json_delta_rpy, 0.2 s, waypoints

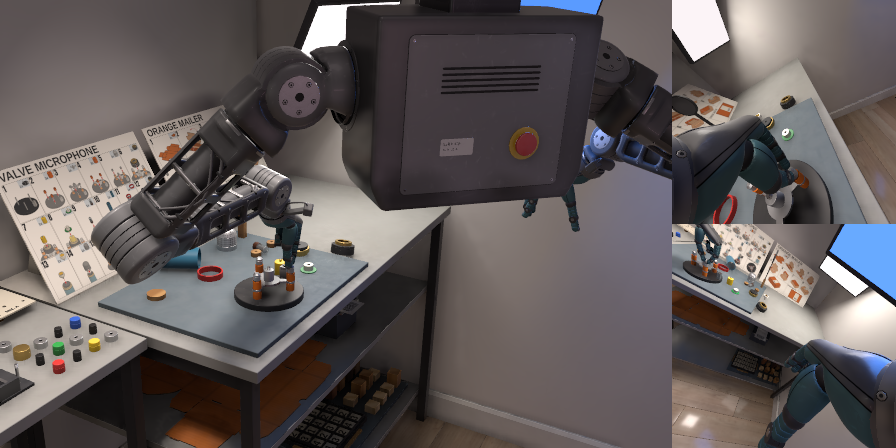R 330 -418 168, 0 0 -100, 86 50 1, 96, tips 15 -12 123, 21 106 124, 4 106 125, -13 107 122. L 404 156 95, 0 -1 -100, -87 50 0, 0, tips 15 -37 124, 16 -56 125, 6 -44 70, -10 -40 63. Base. Camera -975 498 738, 89 -28 -37, -29 -96 3

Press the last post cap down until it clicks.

{"right": {"position": {"x": 0.2, "y": -0.2, "z": 0.2}}, "left": {"position": {"x": 0.2, "y": -0.5, "z": -7.4}, "grip": 0.11, "thumb": {"thumb_x": 0.0, "thumb_y": 7.7, "thumb_z": 0.6}, "index": {"index_x": -0.7, "index_y": -8.4, "index_z": 0.7}, "middle": {"middle_x": 0.0, "middle_y": -0.4, "middle_z": 1.3}, "ring": {"ring_x": 0.0, "ring_y": 0.3, "ring_z": 3.1}}, "base": {"forward": 0.1, "left": 0.0, "turn_left": 0.0}}
